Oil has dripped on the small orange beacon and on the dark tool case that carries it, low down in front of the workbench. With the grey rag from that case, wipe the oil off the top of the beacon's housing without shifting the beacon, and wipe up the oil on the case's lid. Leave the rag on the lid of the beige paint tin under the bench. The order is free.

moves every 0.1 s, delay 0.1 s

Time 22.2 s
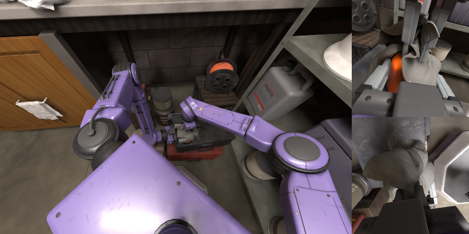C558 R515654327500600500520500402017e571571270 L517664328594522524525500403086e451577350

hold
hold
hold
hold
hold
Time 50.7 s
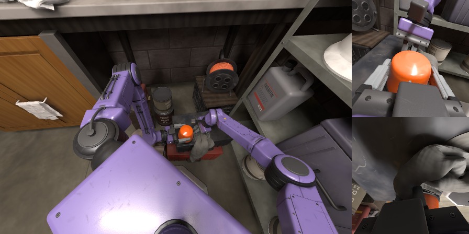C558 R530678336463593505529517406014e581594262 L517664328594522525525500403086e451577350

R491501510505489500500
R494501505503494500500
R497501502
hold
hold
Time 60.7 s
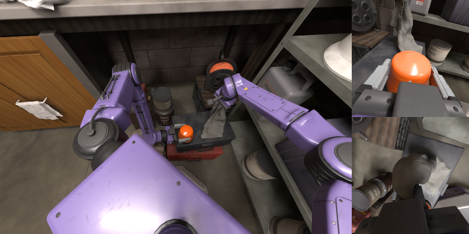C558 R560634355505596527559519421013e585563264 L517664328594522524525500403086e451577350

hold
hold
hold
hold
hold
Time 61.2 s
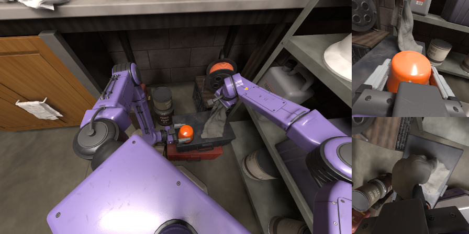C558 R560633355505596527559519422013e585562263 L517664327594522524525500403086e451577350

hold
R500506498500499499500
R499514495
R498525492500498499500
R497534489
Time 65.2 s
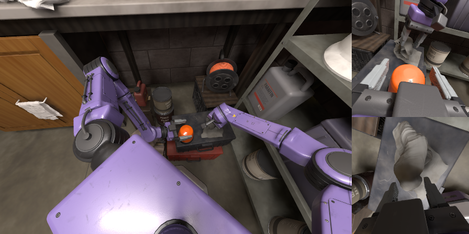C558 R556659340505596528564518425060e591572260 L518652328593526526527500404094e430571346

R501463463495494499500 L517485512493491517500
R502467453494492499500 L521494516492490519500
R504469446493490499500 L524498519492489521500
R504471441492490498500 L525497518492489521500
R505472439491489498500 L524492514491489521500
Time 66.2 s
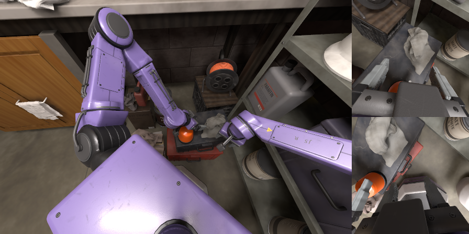C558 R558635302505599512580504439060e607548240 L532643336560572536553498415094e455537343

R502488472495495499500 L520506503487484515500
R501494483 L524510505486484515500
L526511506486484515500e547489478
R500499497499499500500 L527511506486484514500e545495480
L527511505486484514500e541503484
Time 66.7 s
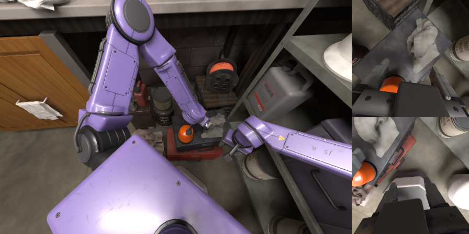C558 R559632293505600508583500444060e610544233 L540646337536588532570497429094e473528335

L528512505486484514500
L528515505485485513500
L527518504485486512500
L523520504486488510500
L518520503488490508500
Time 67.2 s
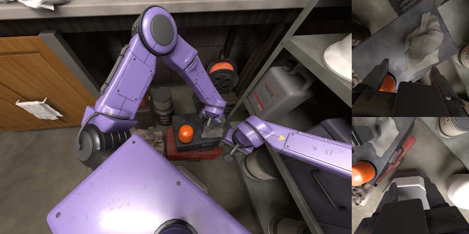C558 R559631293505600507583500444060e609543233 L550651340514597520583500445094e486533332

L512515502492494505500
L507509501
L503504501498498501500
hold
hold
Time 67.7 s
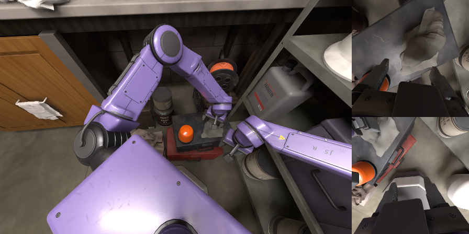C558 R559631293505600507583500444060e610543233 L554656341507599512587500451094e490543335

hold
L501501500
L505503503
L511507506
L518512510
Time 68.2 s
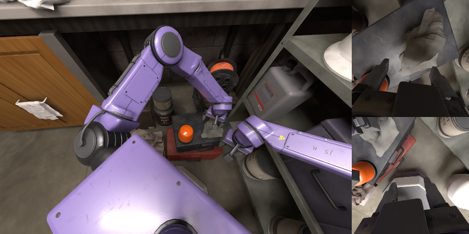C558 R559631293505600507583500444060e610543233 L556656341507599512587500451094e491544335

L524519513
L525526515
L522532514
L516537512
L511539509e514534496
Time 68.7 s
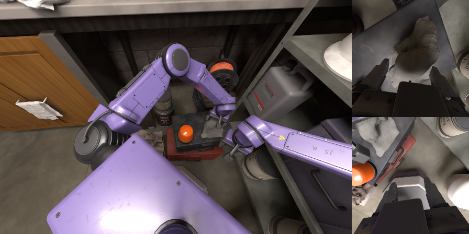C558 R559631293505600507583500444060e609543233 L564665346506599512587500451094e496553335

L506537506e511530496
L504532504e508525496
L502524503e506519497
L501517502
hold
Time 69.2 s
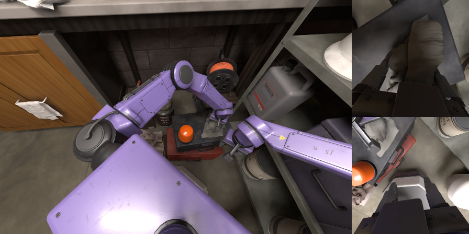C558 R559631293505600507583500444060e610543233 L566677348507599512587500451094e501565334

hold
L499507501500500501490
L499506501500500501490
L499506501500500501490
L498505500500500501490
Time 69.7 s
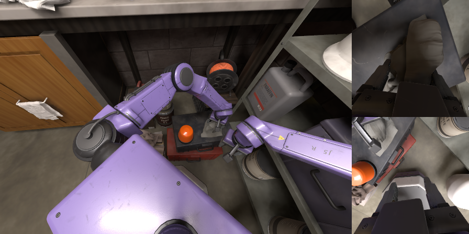C558 R559632293505600507583500444060e610544233 L567678349508599512587499451084e501567334

L497506500500500501490
L497505500500500501490
L497505500500500502490
L497505500500500502490
L497506500500500502490
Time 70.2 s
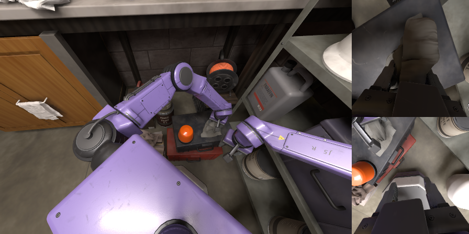C558 R559632293505600507583500444060e610544233 L567678349509599512587498451058e501567334

L497506500500500502490
L497506500500500502490
L497506500500500502490
L497506500500500502490
L497506500500500502490
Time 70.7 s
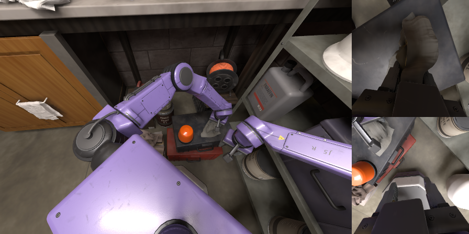C558 R559632293505600507583500444060e610544233 L567678349509599512587498451045e501567334

L497506500500500502490
L497506500500500501490
L497506501500500501490
L497506501500500501490
L497506501500500502490
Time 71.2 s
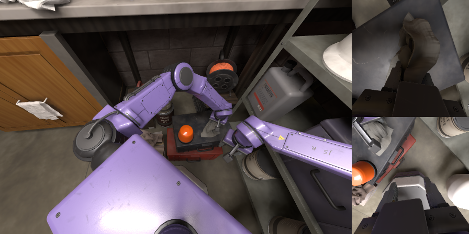C558 R559632293505600507583500444060e610544233 L567678349509599512587498451037e501567334

L497506500500500502490
L498506500500500502490
L497507500500500501490
hold
hold
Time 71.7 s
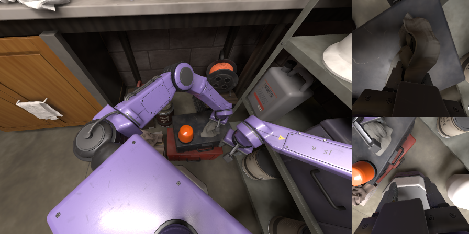C558 R559632293505600507583500444060e610544233 L567678349508599512587499450036e501566334

hold
L497498501
L496488502
L495473502
L495458503500499501490
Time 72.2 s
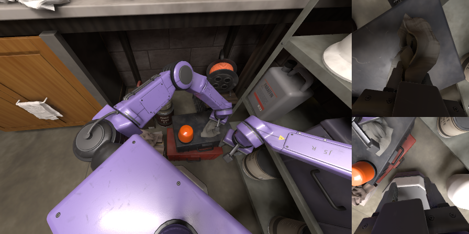C558 R559632293505600507583500444060e610544233 L566676349508599512587499450034e501565334

L494444504500499500490
L491437506501498500490e480453502
L485437510503497499500e475450501
L478439515505495498500e470449499
L469442521507492497500e464448498
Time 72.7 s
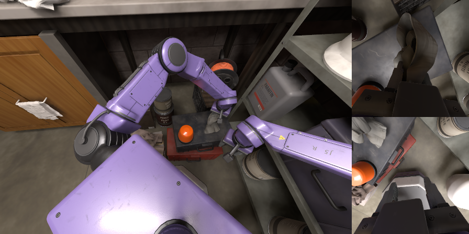C558 R559631292505600507583500444060e610544233 L562652352508599515588500453032e492546336

L461445526509489496500
L457449527510488496500
L458454527510488496500
L464462523509490496500
L472471518507492497500
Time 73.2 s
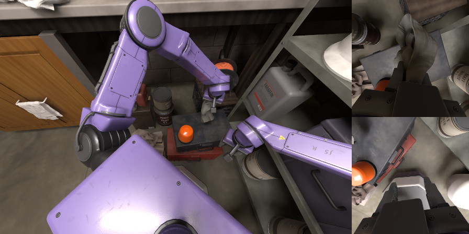C558 R559631293505600507583500444060e610544233 L548635361510596527593500464031e479531334

L481482512
L490490506502497499490
hold
hold
hold
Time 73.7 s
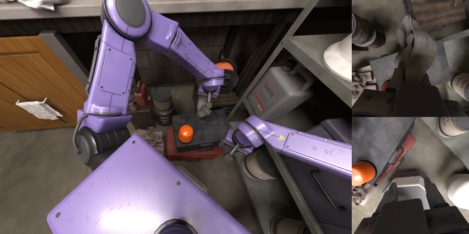C558 R559631293505600507583500444060e610544233 L542629364511594532595500469029e472525332

L500500500
hold
hold
hold
L500500500500499499500
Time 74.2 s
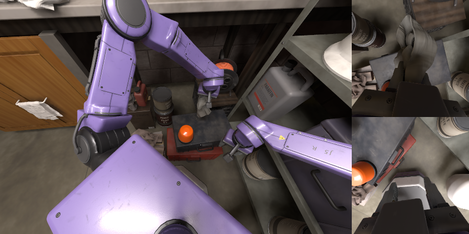C558 R559631293505600507583500444060e610544233 L542629364511594532595500469029e472525332

L498500501
L491500505501498500500
L482500511501496500500
L468501520501494500500e482495501
L457501528501493499500
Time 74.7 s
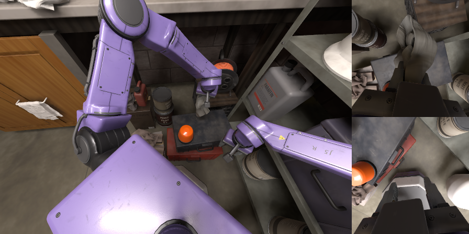C558 R559631293505600507583500444060e609544233 L538629367510594533596500472029e469524333

L446502534502491499500
L440502537502490500500
L436503538502490500500
L435502539502490500500e462500501
L435502539502489500500
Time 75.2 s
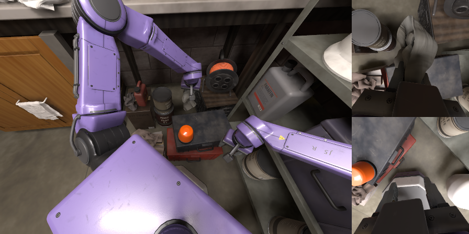C558 R559632293505600507583500444060e610544233 L518630380507593536598500482029e458524334

L435502540502489500500
L435503540503489500500
L435504540502489500500
L438507539502490500500
L441510538501491500500
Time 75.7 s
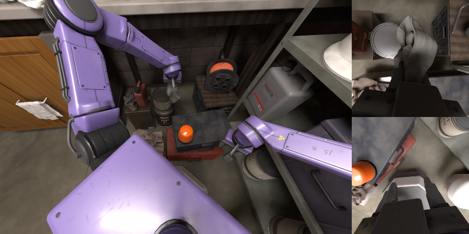C558 R559632292505600507583500444060e610544233 L493631395503592539600499495028e443525334

L447516536499492500500
L453522533498493500500
L463530527496494500500
L472537521496496500490
L482545513495497500500e504532518
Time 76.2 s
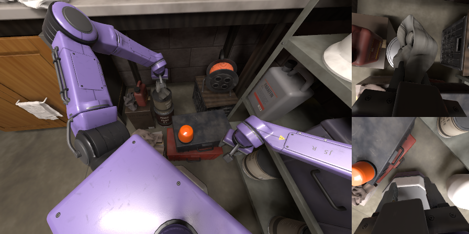C558 R559632293505600507583500444060e610544233 L475639408499593537600499504028e434533337

L490550507494498500500e509533518
L496551503494498499500e513533518
L499548501494499499500e512532516
L500542500e510529513
L500535499497499499500
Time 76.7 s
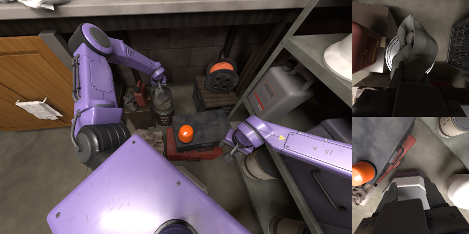C558 R559631292505600507583500444060e610543233 L471657411499596529600500505027e437546344

L500525499
L500517500
hold
hold
hold
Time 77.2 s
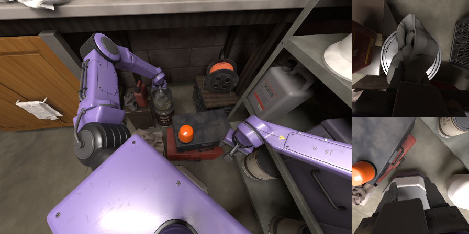C558 R559631293505600507583500444060e610544233 L471666410499596528600499505027e439553347

hold
hold
hold
hold
hold
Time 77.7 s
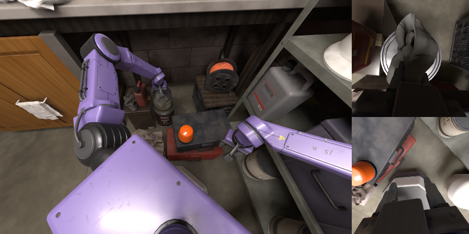C558 R559631293505600507583500444060e610544233 L471666410499596528600499505027e439553347

hold
hold
hold
hold
hold
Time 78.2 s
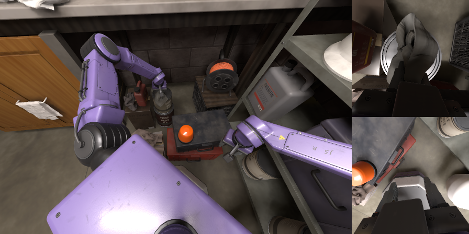C558 R559631293505600507583500444060e610544233 L471666410499596528600499506027e439553347

hold
hold
hold
hold
hold
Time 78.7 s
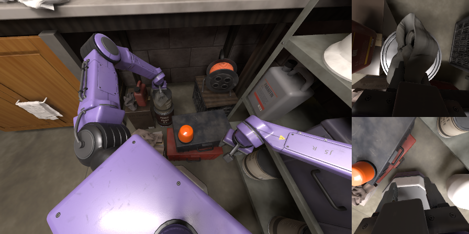C558 R559631293505600507583500444060e610544233 L471666410499596528600499505027e439553347

hold
hold
hold
hold
hold
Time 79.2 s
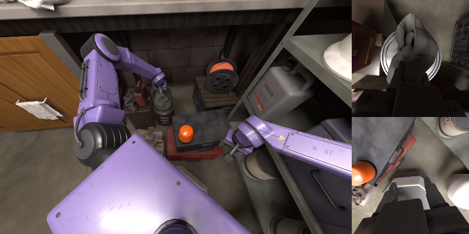C558 R559631293505600507583500444060e610544233 L471666410499596528600499505027e439553347

hold
hold
hold
hold
hold
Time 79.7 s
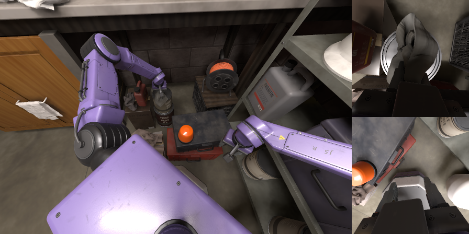C558 R559631293505600507583500444060e610544233 L471666410499596528600499505027e439553347

hold
hold
hold
hold
hold
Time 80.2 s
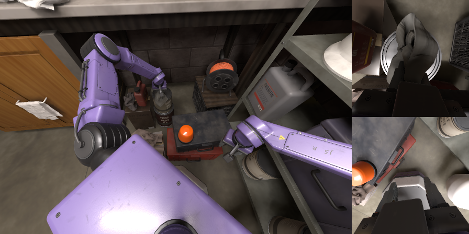C558 R559631293505600507583500444060e610544233 L471666410499596528600499506027e439553347

hold
hold
hold
hold
hold
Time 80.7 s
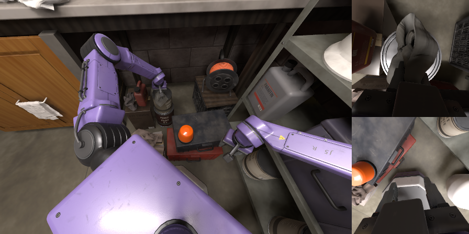C558 R559631293505600507583500444060e610544233 L471666410499596528600499505027e439553347

hold
hold
hold
hold
hold
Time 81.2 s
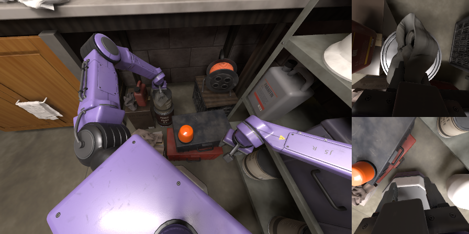C558 R559631293505600507583500444060e610544233 L471666410499596528600499506027e439553347

hold
hold
hold
hold
hold
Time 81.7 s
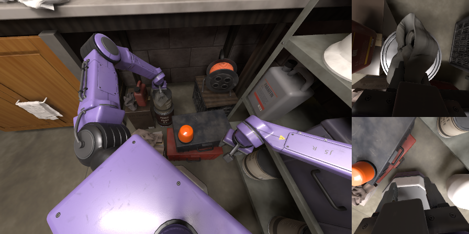C558 R559631293505600507583500444060e610544233 L471666410499596528600499505027e439553347

hold
hold
hold
hold
hold
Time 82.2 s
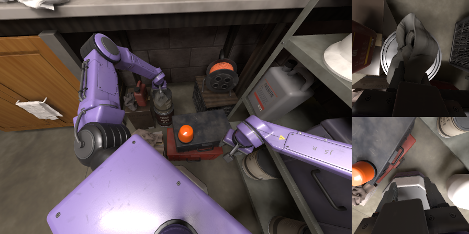C558 R559631293505600507583500444060e610544233 L471666410499596528600499505027e439553347

hold
hold
hold
hold
hold
